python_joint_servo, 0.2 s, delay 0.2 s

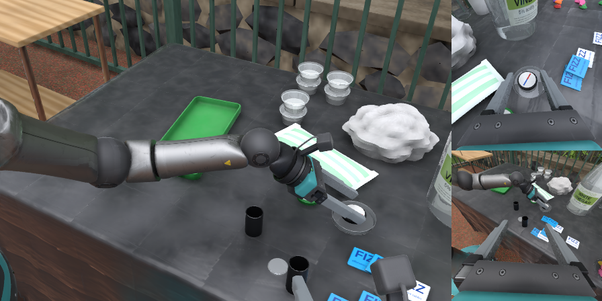R joints 42 34 -18 102 -86 84 -36, 445 -56 224, 15 85 -50, 98 -19 -3, 80. L joints 33 31 -23 78 -141 45 0, 626 234 34, 79 -19 -58, -23 -97 1, 57. Torso joints 124. Camera 260 -326 647, 16 77 -61, 98 -20 0
right.servo_j([0.736, 0.591, -0.307, 1.786, -1.506, 1.469, -0.623])
right.gripper.move(0.080)
left.servo_j([0.569, 0.539, -0.400, 1.357, -2.465, 0.789, -0.008])
left.gripper.move(0.057)
torso.move(0.124)

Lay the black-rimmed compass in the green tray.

right.servo_j([0.736, 0.591, -0.308, 1.785, -1.506, 1.469, -0.624])
left.servo_j([0.564, 0.530, -0.405, 1.326, -2.462, 0.759, -0.023])
